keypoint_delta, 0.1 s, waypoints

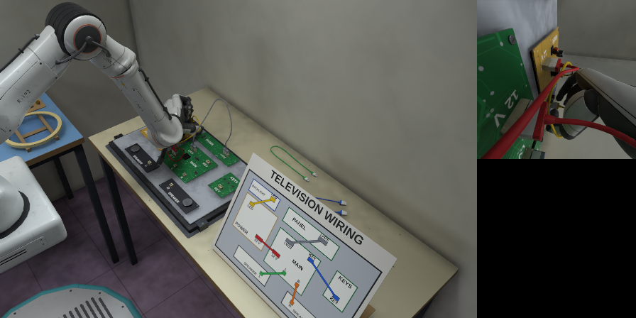R -155 920 1218, 60 55 58, -64 -10 76, 13, tips 25 42 155, 25 91 156, 9 62 105, -14 58 93, -30 57 83. Base. Camera 967, 0 67 74, 100 0 0

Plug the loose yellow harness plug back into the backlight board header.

R497498497492499510508501491t501519493i503484493m500500495r500500496l500500497 B500500500
